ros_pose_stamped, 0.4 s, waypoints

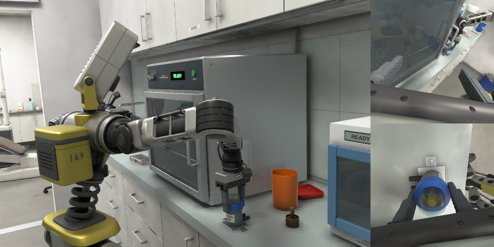R 304 -385 67, 0 1 -100, -98 18 0, 58. L 324 140 310, 26 -91 -33, -95 -29 5, 110. Base. Camera -531 -997 499, 71 69 -15, 69 -72 -6
right_pose: {position: {x: 0.3043, y: -0.3853, z: 0.0667}, orientation: {x: -0.642, y: 0.767, z: 0.002, w: 0.003}}
right_gripper: {position: 0.0584}
left_pose: {position: {x: 0.3235, y: 0.1398, z: 0.3100}, orientation: {x: 0.664, y: -0.473, z: 0.455, w: 0.359}}
left_gripper: {position: 0.1100}
base: {forward: 0.0000, left: 0.0000, turn_left: 0.000}

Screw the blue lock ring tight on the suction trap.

right_pose: {position: {x: 0.3042, y: -0.3858, z: 0.0669}, orientation: {x: -0.893, y: 0.450, z: 0.003, w: 0.002}}
right_gripper: {position: 0.0734}
left_pose: {position: {x: 0.3233, y: 0.1396, z: 0.3102}, orientation: {x: 0.664, y: -0.473, z: 0.455, w: 0.359}}
